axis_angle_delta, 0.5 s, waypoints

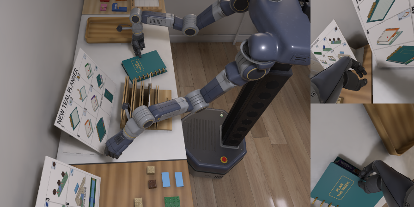R 562 -167 44, -37 61 -70, 33 -62 -71, 0, tips 15 40 124, 25 55 126, 6 56 126, -10 43 56, -22 41 51. L 567 468 96, 5 3 -100, -80 -60 -6, 8, tips 15 -36 125, 23 -58 126, 6 -58 125, -10 -40 66, -22 -39 59. Base. Camera 393 879 1075, 3 -57 -82, -99 -11 4

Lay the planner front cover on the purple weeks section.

right position: -0.3 0.6 -0.2; rotation: -0.84 -0.54 0.00 11.9; gripper: 1.7; thumb: 0.0 -1.0 0.0; index: 0.0 1.2 0.0; middle: 0.0 1.0 -0.1; ring: 0.0 -0.1 0.2; little: 0.0 -0.1 0.1
left position: -0.1 0.1 0.0; rotation: -0.18 0.34 -0.92 0.2; gripper: 0.7; thumb: -0.1 0.1 0.0; index: 0.0 -0.1 0.0; ring: 0.0 0.0 0.0; little: 0.0 0.0 0.0
base: 0.0 0.0 0.0
